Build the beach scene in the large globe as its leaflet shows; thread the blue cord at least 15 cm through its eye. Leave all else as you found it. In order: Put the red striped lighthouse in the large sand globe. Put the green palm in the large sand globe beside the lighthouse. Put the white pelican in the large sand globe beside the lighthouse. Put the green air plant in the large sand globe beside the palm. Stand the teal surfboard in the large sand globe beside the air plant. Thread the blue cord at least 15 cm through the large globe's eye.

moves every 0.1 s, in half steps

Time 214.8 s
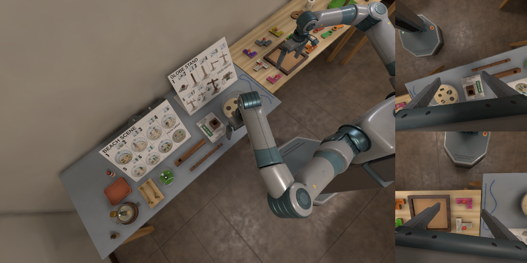C568 R612733450500600500415500448128e695678465 L533715336500600500415500448128e557656255

R504498498 L504498498500500500460
R512496501 L502498499500500500460
R526492503 L502498499500500500460
R555484510 L502498499500500500460
R585476516 L504496500500500500460
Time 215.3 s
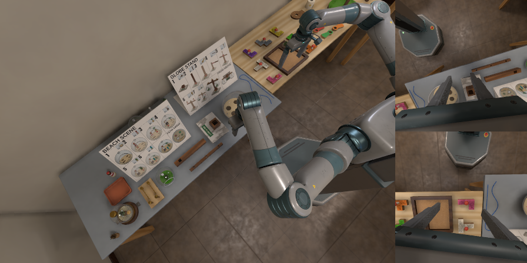C568 R617732451500600500415500448128e698678466 L532715336501600500415500448046e557656255

R611468521
R626464523
R634462523
R636462522e624488519
R637462524e627482511
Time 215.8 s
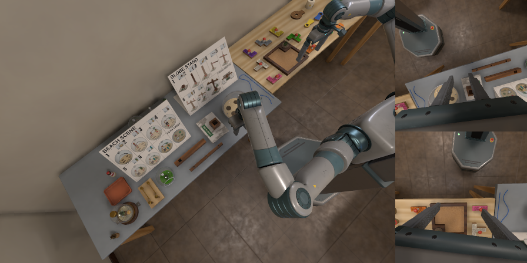C568 R642725456499600500415500448128e721676472 L533715336501600500415501448047e557656255

R637462524e632466500
R637462524e634470495
R637462524e630480490
R634462523e626498490
R630464523e623488480
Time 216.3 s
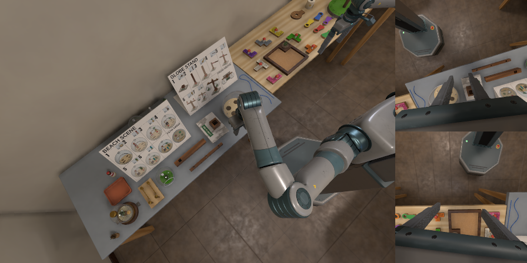C568 R669718461499600500415500448128e749671471 L533715336501600500415501448047e557657255

R613468520e608486476 L502498499
R589476516e582486477
R557484509
hold
R512496501
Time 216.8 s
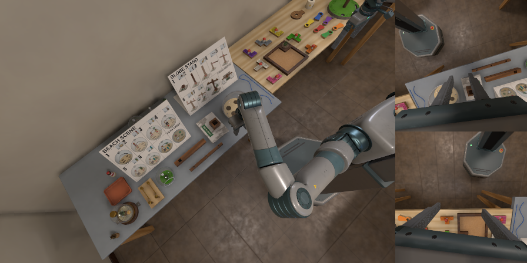C568 R683714463500600500415500448128e765669467 L533715336501600500415500448047e557657255

hold
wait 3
R504498498 L504498498
R505498497 L505496497
hold
hold
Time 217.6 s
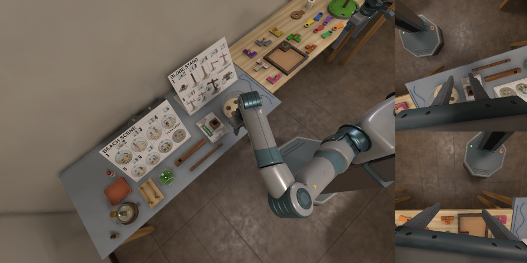C568 R684714463500600500415500448128e765669467 L533714336501600500415500448047e557656255

hold
hold
hold
B499503499
B496509497
B494516495
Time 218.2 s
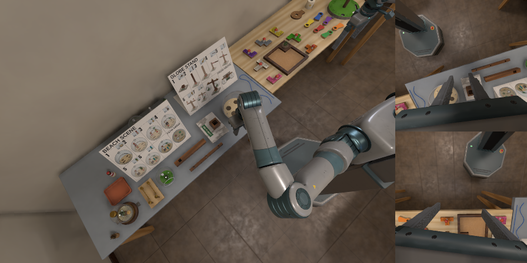C568 R684714462500600500414500448128e765669465 L533714336500600500414500448047e556656254

B491522493
B489527492
B487532490
B485538488
B483543486
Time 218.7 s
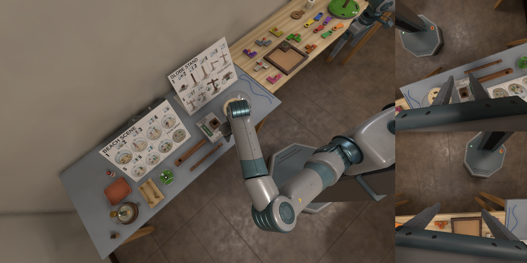C568 R677714447500600500412500452128e759669449 L521714326500600500412500452047e543656245

B482548485
B480552484
B479555482
B477559481
R502498499 B476562481
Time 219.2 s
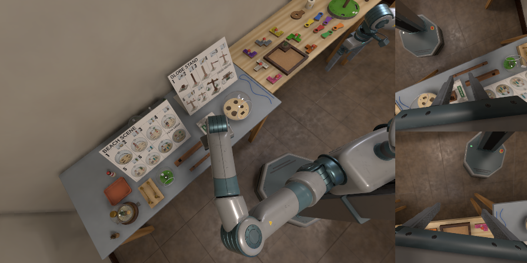C568 R667714425500600500410500457128e748669421 L504714314500600500410500457047e519656231

B475564480
B475566479
B474567479
B474567479
B474568478
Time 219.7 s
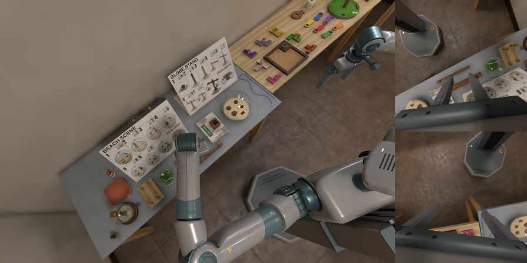C568 R648714394500600500406500465128e731669386 L477714298501600500406500465047e488656215

B474568478
B475566479
B475564480
B476563480
B477560481
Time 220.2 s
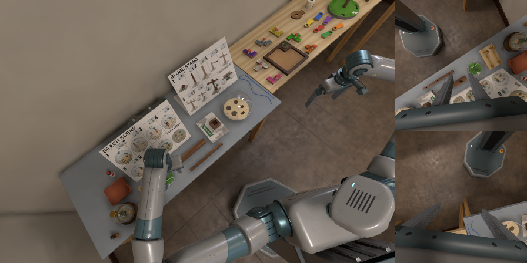C568 R630714368500600500404500473128e712669353 L451714285501600500404500473047e456656202

B478557482
B479553483
B481549484
B483545486
B484540488
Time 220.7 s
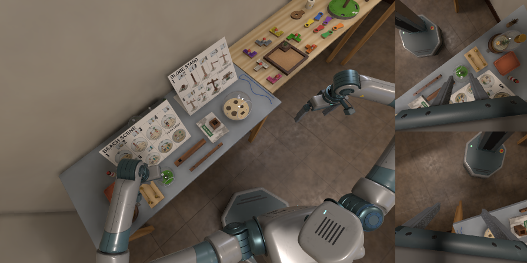C568 R615714349500600500402500478128e695669328 L431714277501600500402501478047e430656193

B486535489
B489529491
B491524493
B493518494
B495511496
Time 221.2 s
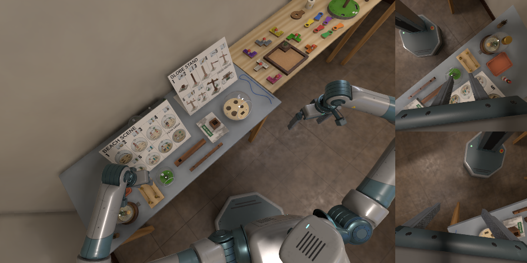C568 R607714340500600500402500481128e685669316 L421715274501600500402501481047e416656189

B498505498
hold
hold
hold
hold
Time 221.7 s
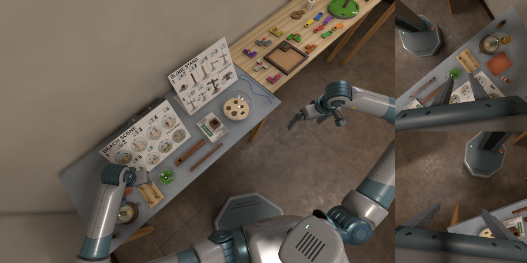C568 R607714340500600500402500482128e684669315 L421714274500600500402500482047e414656189

hold
hold
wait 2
L501498496
L500502494500498500500
L498506490500494497500
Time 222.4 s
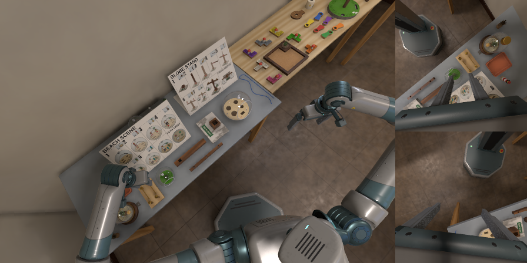C568 R606714340500600500402500481128e684669314 L420715273501600500402501481047e414657189

L497510486500492494500
L497514480498488493500
L497518477498486490500
L497524475498484490500
L498530473497482489500e486540483
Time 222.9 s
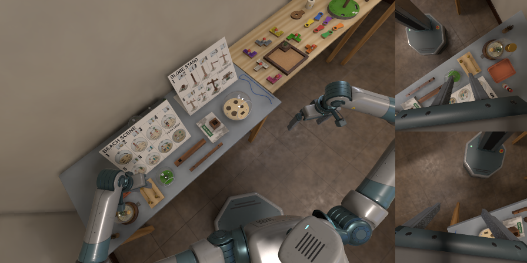C568 R606714340500600500402500482128e684669314 L419718270506600499404506473047e413661186

L500534472496480487500e483548483
L502538472496480484500e481554485
L505542472494478483500e481558485
L510546473493478482500e480562489
L514550474491478480500e479566493
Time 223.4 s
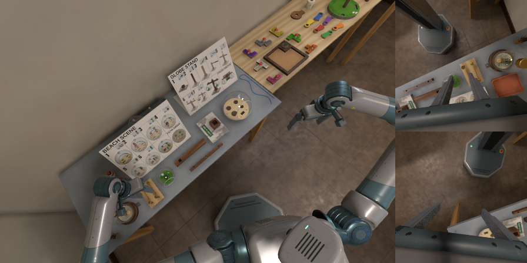C568 R606714340500600500402500481128e684669314 L420726265517599498410515459047e409672182

L520552480490480479500e477570500
L524552484488480480500e477572506
L528552488487482479500e478574512
L532552493486484480500e478576517
L537550497484486482500e478574526
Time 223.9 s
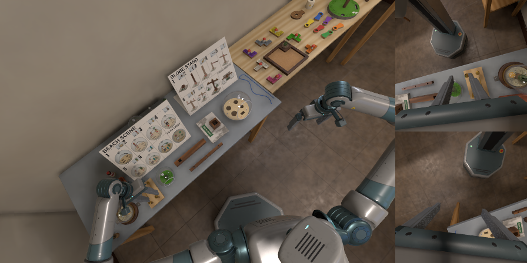C568 R606714340500600500402500482128e684669315 L425738262533594493421524444047e405686182

L541548501483488483500e478574534
L544544504481490485500e479570541
L545540508481492485500e481564546
L545534511481494488500e482556550
L545528514481494490500e484548551
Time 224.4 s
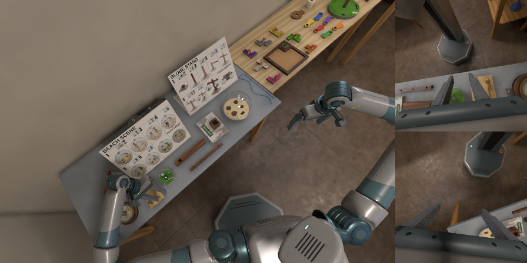C568 R606714340500600500402500482128e684669314 L433747263544588484427525436047e402699189

L545524514482496493500e485540555
L543520514480498495500
L540516514480500497500
L537512514480500500500
Re499502501 L536508512482500502500e492516560
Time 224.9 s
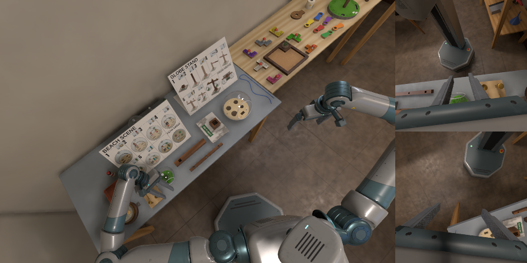C568 R606714340500600500402500482128e684669314 L441752266546584472428517432047e399706200

L531504511483500503500e495510557
L528502511484500504500e495504554
Re500500500 L527500510483502506500e496498552
L521498507486502506500
L517496505489502506500
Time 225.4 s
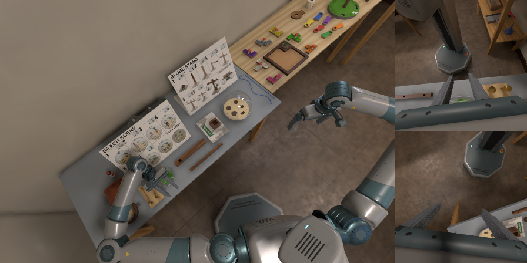C568 R606714340500600500402500482128e684669314 L446752268543582463428507431047e399707210

L514496505490500507500
L511496503492500506500
Re499500501 L510496501493500504500e500492525
L507496501494500503500
L506496500497500503500
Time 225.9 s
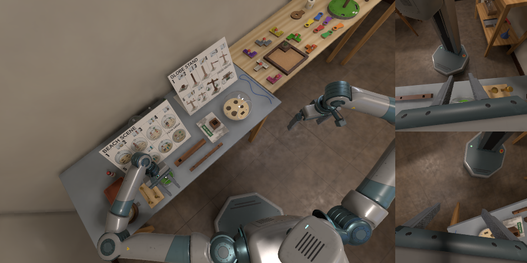C568 R606714340500600500402500482128e684669314 L448752269541581458427501431047e399706215

hold
hold
hold
L489492500499492499500
L473484502496480496500
L445470505494458492500
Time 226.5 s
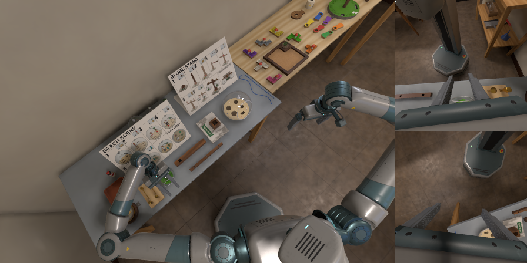C568 R606714340500600500402500482128e684669314 L446751269542581459430500429047e399706214

L419460508491442486500
L401450510491428483500
L390450513490422482500
L383458517491420480500
L379470521494422480500
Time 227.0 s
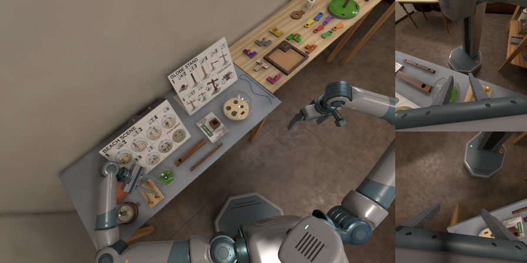C568 R606714339500600500402500481128e684669314 L429743272564573477466501406047e399706203

L373486524498426482500
L372500526500430483500
L367512527501432484500
L366516529503432486500
L363520529504430487500
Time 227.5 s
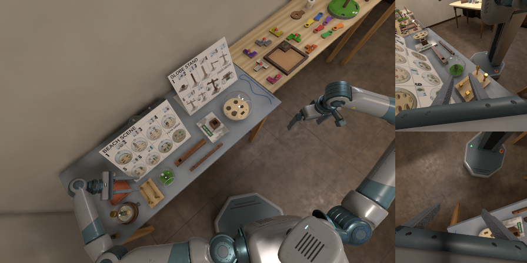C568 R606714340500600500402500482128e684669314 L403742277577563513516500401047e400706199

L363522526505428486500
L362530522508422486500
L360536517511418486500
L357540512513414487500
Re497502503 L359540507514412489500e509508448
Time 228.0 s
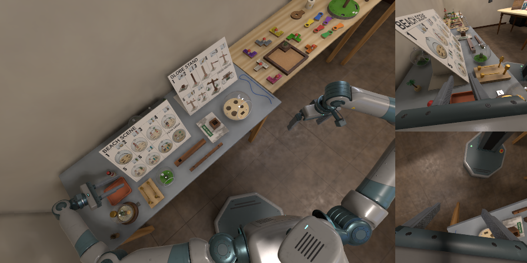C568 R606714340500600500402500481128e684669314 L372748283563552558568500427047e400707195

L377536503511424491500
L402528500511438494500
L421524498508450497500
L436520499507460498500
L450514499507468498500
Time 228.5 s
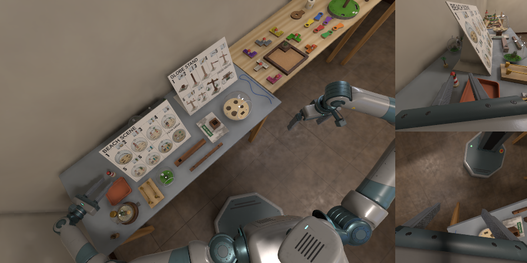C568 R606714340500600500402500482128e684669314 L351755283534544583593500462047e402709187

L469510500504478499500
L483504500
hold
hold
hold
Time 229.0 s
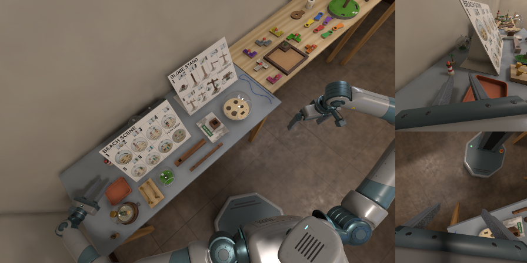C568 R606714340500600500402500482128e684669314 L347756283526542587596500471047e402711184

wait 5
L503496500
hold
hold
B501501500
B509506500
B522514500
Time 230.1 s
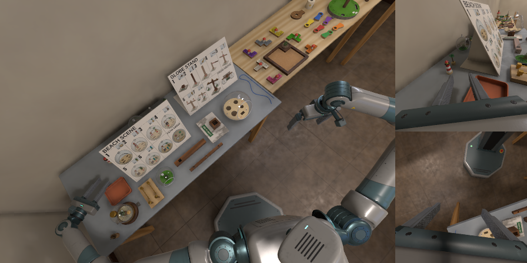C568 R606713340500600500402500482128e683669316 L346755284526542587596500471047e401711186

B532521500
B536524500
B531521500
B519513500
hold
